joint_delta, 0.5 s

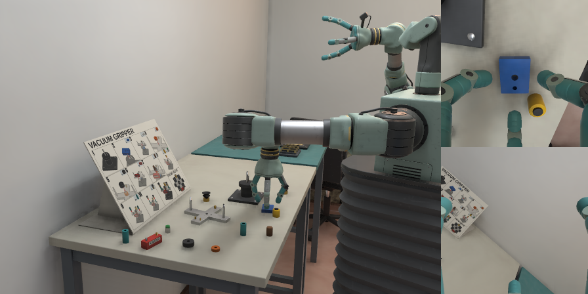R joints 89 59 -19 130 -124 90 -84, 423 -218 561, 82 57 -7, 58 -81 12, 142, tips 0 -82 147, 71 41 147, -71 41 147. L joints 90 33 -101 113 -124 96 -71, 440 126 38, 0 0 -100, -54 -84 0, 58, tips 0 37 146, 32 -18 147, -32 -19 147. Torso joints 359. Base. Camera -241 1242 538, 60 -76 -24, -78 -62 1

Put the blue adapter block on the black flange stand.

L473496488489479478509499t500500500i500500500m500500500 B500500500
